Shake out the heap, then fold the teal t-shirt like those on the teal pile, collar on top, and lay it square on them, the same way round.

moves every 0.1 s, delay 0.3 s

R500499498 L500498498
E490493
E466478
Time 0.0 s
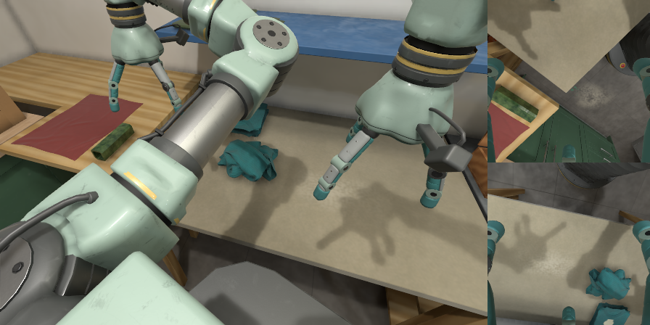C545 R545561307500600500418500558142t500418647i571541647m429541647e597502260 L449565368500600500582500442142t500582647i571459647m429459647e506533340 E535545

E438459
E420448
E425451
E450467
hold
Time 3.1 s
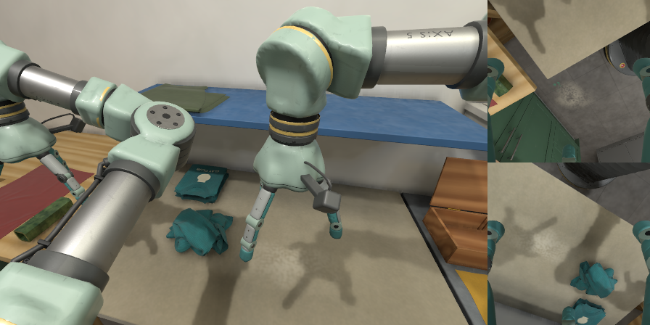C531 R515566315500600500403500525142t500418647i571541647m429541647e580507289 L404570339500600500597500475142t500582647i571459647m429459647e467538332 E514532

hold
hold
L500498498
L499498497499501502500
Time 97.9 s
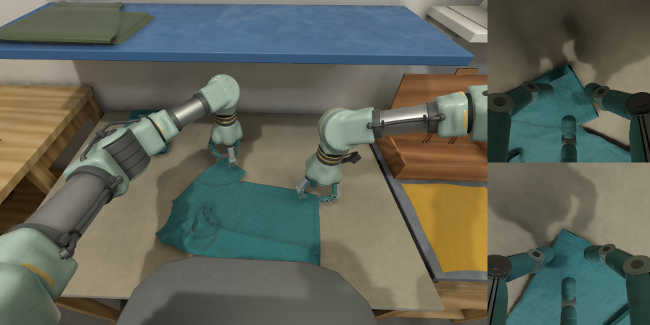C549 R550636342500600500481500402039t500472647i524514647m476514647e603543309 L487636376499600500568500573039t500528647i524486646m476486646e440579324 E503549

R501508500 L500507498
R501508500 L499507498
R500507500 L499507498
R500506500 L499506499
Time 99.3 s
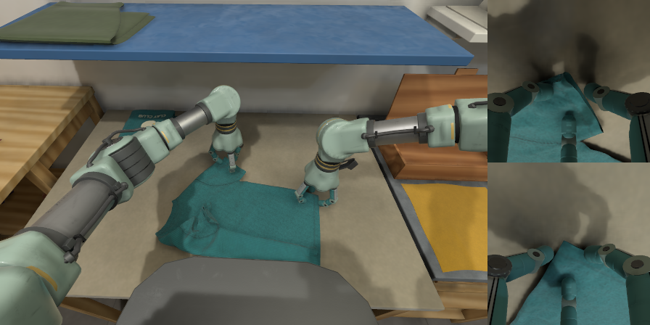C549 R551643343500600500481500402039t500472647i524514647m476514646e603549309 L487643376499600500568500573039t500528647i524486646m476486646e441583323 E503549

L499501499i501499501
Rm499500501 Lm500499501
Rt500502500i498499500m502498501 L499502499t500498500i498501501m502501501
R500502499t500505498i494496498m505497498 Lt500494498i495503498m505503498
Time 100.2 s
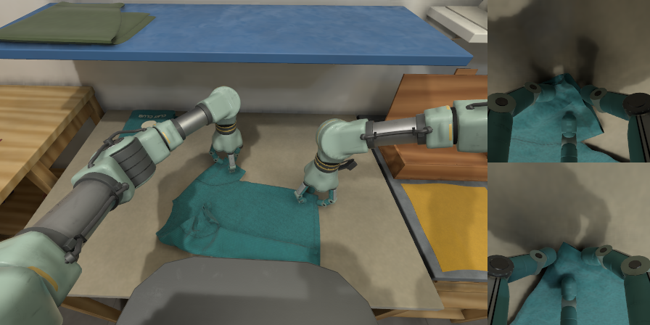C548 R551643343500600500481500402032t500476646i520512645m478513645e603549310 L488643377499600500568500573034t500524646i522487646m478487646e442583323 E503549

R499500499t500500501i500500502m500500502 L499501498
Rt500498502i504502503m497502503
R500501499t500498502i504502503m497502503
Ri503502502m496502502
Rt500498502i502502502m496502503
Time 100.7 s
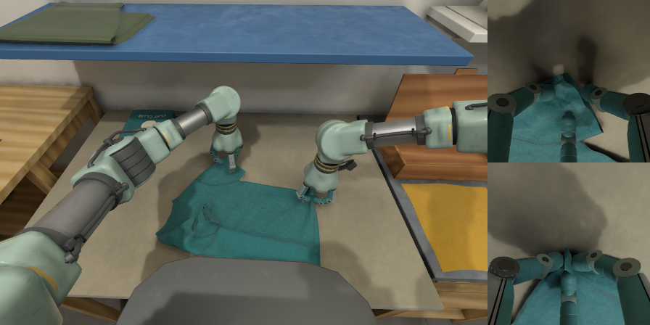C549 R551644343500600501481500402013t500484644i512507643m488507643e603549310 L488643377499600500568500573035t500526647i522487647m478487647e441583323 E503549

Lt500499500i499501500m501501500
Rt500496502i503502502m495503503 L499501499t500495498i494504498m506503498
Rt500494502i505503502m494504503 Lt500497500i498501500m502501500
Rt500493502i506503502m493504503 Lt500494498i493504497m507504497
Rm492504503 Lt500492497i490506495m510506495
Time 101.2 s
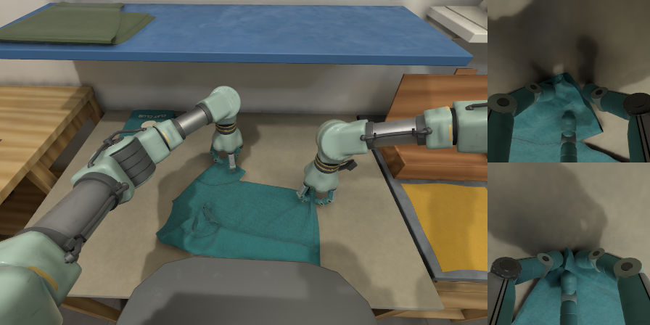C548 R551643343500600501481501402015t500484645i514508645m487507644e603549310 L488643377499600500568500573033t500524647i521488647m479488646e442583323 E503549

Rt500494501i506503501m492505503 L500501498i490506496m510506496
R500501498t500494501i506503501m491505503 Lt500497499i496502499m504502499
Rt500494502i506503502m491505504 L500500498t500501501i501499502m498499502
R499501498i505503502m490505504 L499500499t500502502i503498503
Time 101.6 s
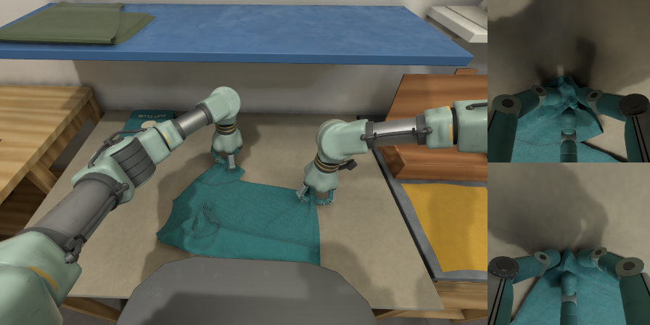C549 R551643343500600501481501402023t500479646i518510645m485509644e603549309 L488643376499600500568500573011t500515643i511494642m489493642e442583323 E503549

R499501498m490505504 Li503498502m496498502
Lt500502501i504498502
Rm491505503 L499501499m497498502
Rt500503500i498499501m497502503 Lt500502501
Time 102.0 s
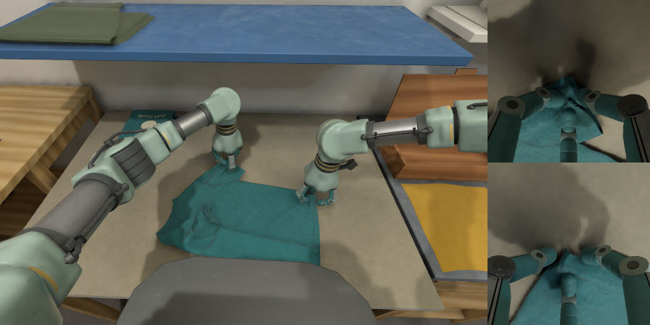C549 R551643343500600501481501402031t500475647i521512647m481510646e603549310 L488643377499600500568500573015t500517645i512493644m487492644e441583323 E503549

Rt500510496i489494496m508496497 Li504498502m497498502
R499501498t500520491i478487488m520489489 Lt500503501i505497502m496498502
Rt500523488i473484482m526485483 Lm495498502
Rt500517491i479488485m522487485 Li504498502
R500500499t500513493i482490488 Lt500495498i495503498m504503498
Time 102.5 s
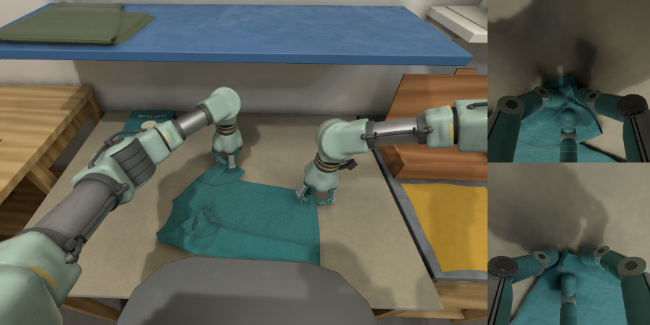C549 R551643343500600501481500402012t500485644i512507643m488507643e603549310 L488643377500600500568500573015t500517645i513492644m487492644e442583323 E503549

Rt500512494i484491490m517491489 Lt500487495i486509493m514508493
R499501499t500510495i486492491m515492491 Lt500480490i478513485m522513485
R499502499t500509496i488494493m513493493 L499499498i482511487m518511488
Rt500507497i491495495m510495495 L499499498t500491496i488507493m512507493
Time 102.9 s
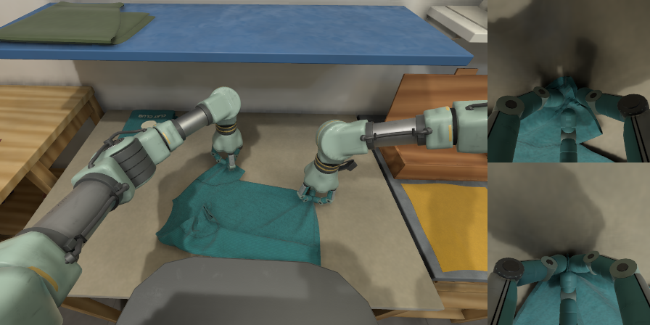C549 R551644342500600500481500402003t500490642i508504641m492504641e603550309 L488644376499600500568500573008t500513644i509494643m490494642e442583323 E503549

R500501499t500505499i493497497m508496497 L499500499t500496499i493504497m507504497
Rt500503500i496498499m505498499 Lt500498500i496502499m504501499
Rt500501500i499500500m502499500 L499501499t500500501i499500500m501500500
Rt500500501i500501501m501500501 Lt500501501i500499501m500499501
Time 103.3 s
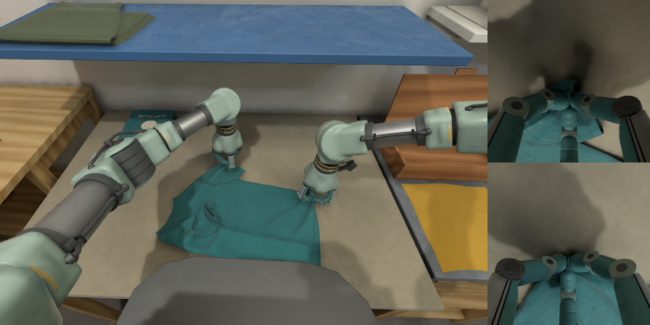C549 R551644343500600501481501402003t500490643i508504642m492504642e603550310 L488644376500600500568500573002t500510643i507496642m492496642e441584323 E503549

R499501499t500501500i499500500m502500500 Lt500500501i499500501m501500501
Rt500503499i495498498m505498498 Lt500498499i497502499m504502499
Rt500506497i492496496m508496496 Lt500495498i494504497m507503497
Rt500513493i483491490m516491490 Lt500488494i485508491m515508491
Rt500519489i477488483m523487483 Lt500483489i479512484m521512484
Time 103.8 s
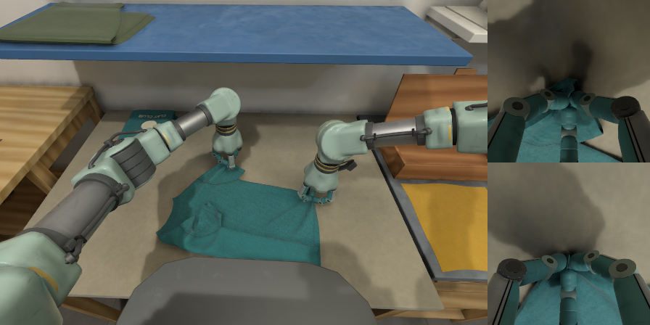C548 R551644343500600501481501402002t500490644i508504643m492504643e603550310 L487644377500600500568500573002t500510644i507496643m492496643e442584323 E503549

Rt500519488i477487482m524487482 Lt500481488i477513482m523513482
Rt500519488i477487482m524487481 L499501499i476513481m524513482
R500501499t500519488
hold
hold
L499502499
hold
hold
L499501498
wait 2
Lt500481488
hold
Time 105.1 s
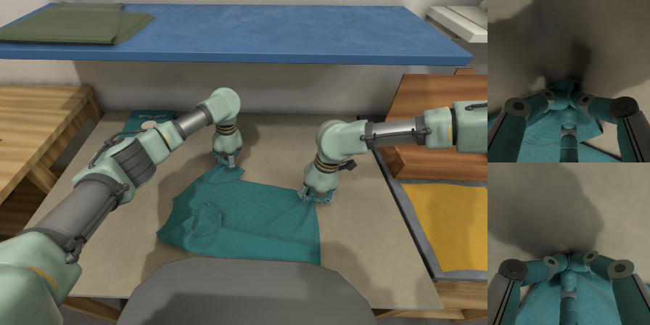C549 R551644343500600501481501402002t500491644i508504643m493504643e603550310 L488644377500600500568500573001t500509644i507496643m493496643e442584323 E503549

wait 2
L499500498501500500500
R500500498 L499498498
R499499498501500500500 L499496497502500500500
R499497498 L499493496503499500500
R499496498502500500500 L499490495505499499500m524513481
R499494497502500499500 L499487494505499499500
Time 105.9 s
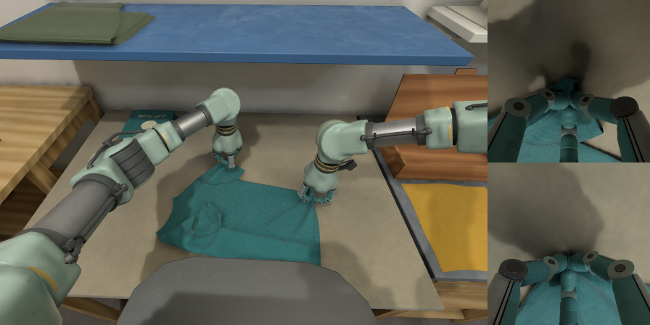C549 R551643343500600501481501402002t500490644i508504643m493504643e603549309 L487643376499600501568499573001t500509644i507496643m493496643e441584322 E503549

R499493497503500499500 L498486493506499499500
R499492496503500499500 L498485492507499500500
R500492497503500500500 L497484490508499499500
R499492496503500500500 L497483489508499499500
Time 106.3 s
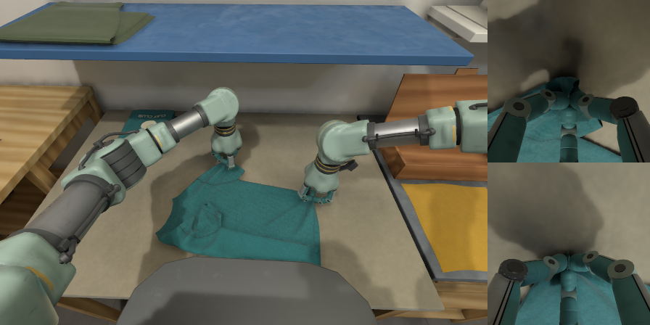C549 R551642342500600504481504402002t500490644i508504643m493504643e603548309 L487639374500600509567493574001t500509644i507496643m493496643e435584322 E503549

R499491496504500500500 L497482488508499499500
R498492495504500500500 L497482487507499499500
R499492495503500500500 L497482487506499499500
R499493495503500500500 L496482486506498500500
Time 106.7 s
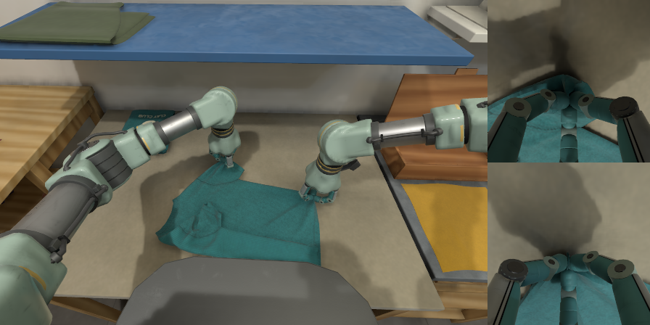C549 R551640341500600507481507402002t500490644i508504643m493504643e605546308 L486634372501598517566486574001t500509644i507496643m493496643e428583321 E503549

R499493495503500499500 L497482485505498500500
R499493494504500499500 L497482483505498500500
R499493494 L497482482505499499500
R499494493503500500500 L496484481505499499500
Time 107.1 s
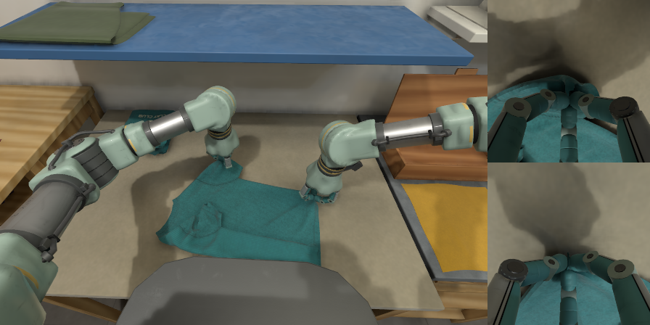C549 R550637340501599511481511402002t500490644i508504643m493504643e606545307 L485628367501597525565480574001t500509644i507496643m493496643e423581320 E503549

R498495493503500500500 L495486480505499499500
R498496493504500500500 L495488480504499499500
R498496493 L496489479503499499500
R499496492503500500500 L496490478502499500500
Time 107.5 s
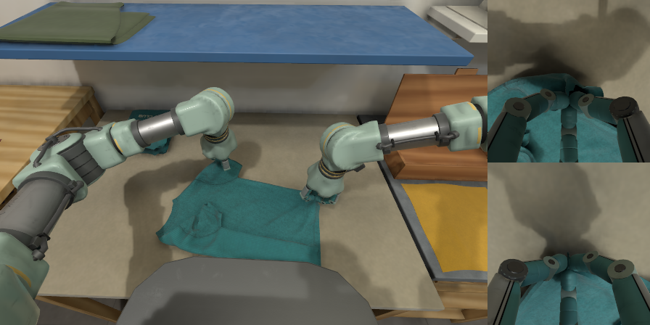C549 R550636338501599515481515403002t500490644i508504643m493504643e607544306 L484623361502595531563475573001t500509644i507496643m493496643e418578320 E503549

R499496492 L496491477502499500500
R499497491503500500500 L496492476502498500500
R498497492 L495493475
R498498491502500500500 L495494475501498499500
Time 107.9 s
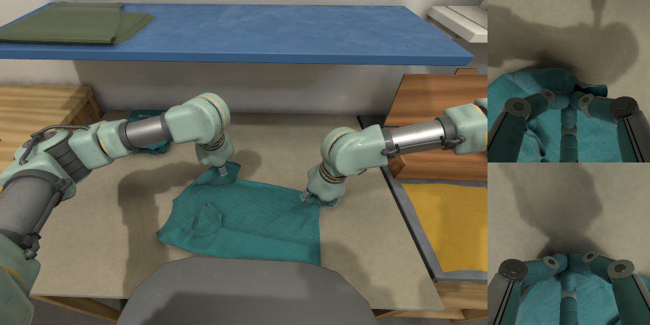C549 R550635336501598519481519404002t500490644i508504643m493504643e608543306 L483620354502594535562472573001t500509644i507496643m493496643e414575319 E503549

R498498491502500499500 L495495474501499499500e495497498
R498499491 L496497475e495499498
R498499492502500500500 L495499475500499500500e495500498
R498500492502500500500 L495502476499498500500
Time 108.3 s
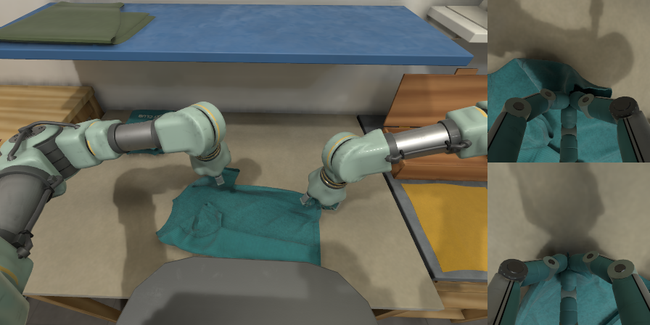C549 R549634333501598521481521404002t500490644i508504643m493504643e609543305 L481618345502593537560470574001t500509644i507496643m493496643e411573319 E503549

R499501492 L496505475
R498502492501500500500 L496508475498499500500
R498502492501499500500 L496511476498499500500
R498502492502500500500 L495512477
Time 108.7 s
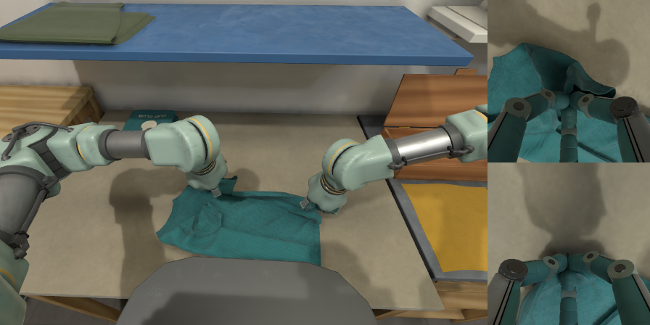C549 R549635331502597523481523405002t500490644i508504643m493504643e609544305 L480619337502593537559470575001t500509644i507496643m493496643e409572318 E503549

R499503493 L496513478498498499500
R499503493 L496513480498498499500
R499503494 L497514482497498499500
R499503494 L497514484497499500500
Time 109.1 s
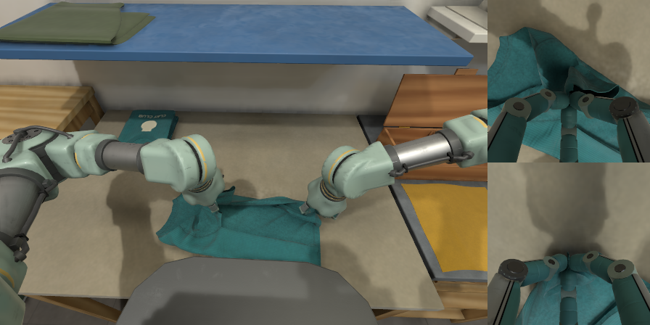C549 R548636328501597525481525405002t500490644i508504643m493504643e609545306 L478624328502594534558471577001t500509644i507496643m493496643e408574317 E503549

R499504495 L497515486496499500500
R499504495 L498516488496499500500
R499504496 L498515490496499500500
R499503496 L498514491497499500500e498516493
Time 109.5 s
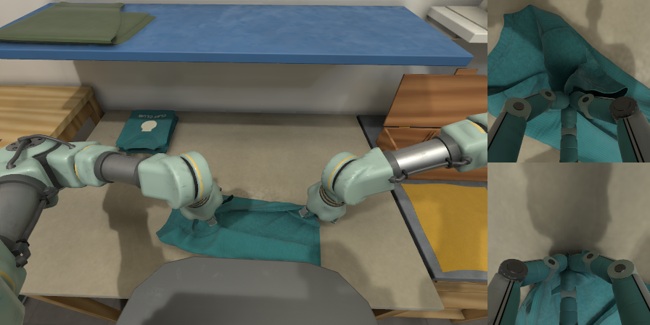C549 R548638327501597525481525405002t500490644i508504643m493504643e608547306 L477629323501595530556474579001t500509644i507496643m493496643e408578316 E503549

R499503497 L498512493498499500500
R500502498 L499510494
R500501498 L500507496499499500500
L500505496
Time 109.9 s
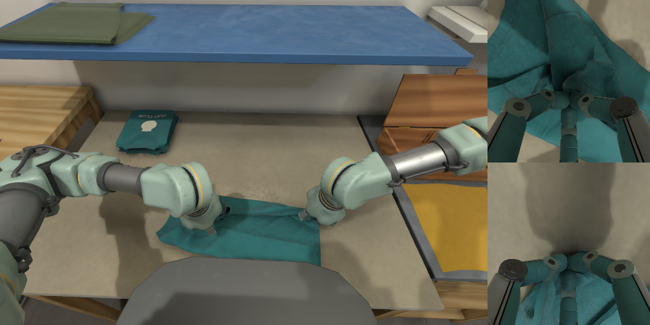C549 R548639326501597525481525405002t500490644i508504643m493504643e608548306 L476634320501596527555477580001t500509644i507496643m493496643e407583314 E503549

R500500498
L500501498
hold
hold
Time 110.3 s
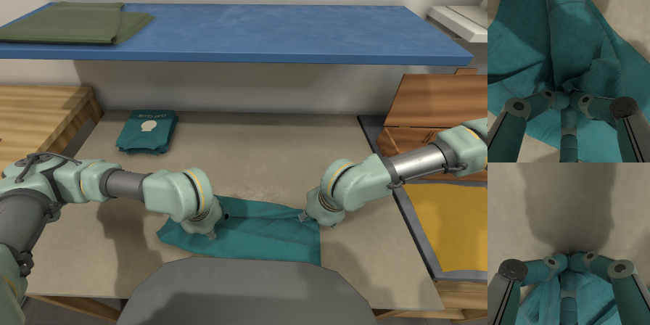C549 R548640326501597525481525405002t500490644i508504643m493504643e608549306 L476637319501597526555478581001t500509644i507496643m493496643e407585313 E503549

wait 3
R499498500502500500500
R499496500
R500492501504499500500
R500489502505500499500
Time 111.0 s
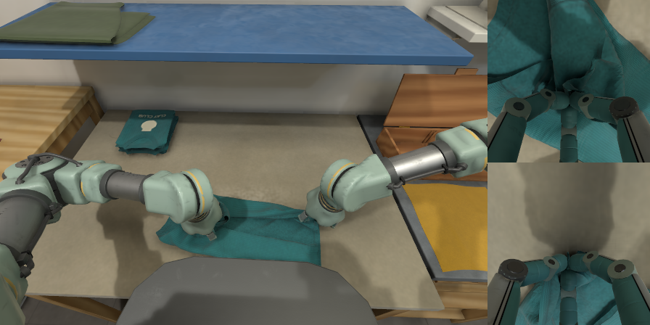C549 R548640326501596526481526405002t500490644i508504643m493504643e608549306 L476637319501597526555478581001t500509644i507496643m493496643e407585313 E503549

R500487503507500499500
R499487503507500500500
R500487502507499500500
R500487502507500500500
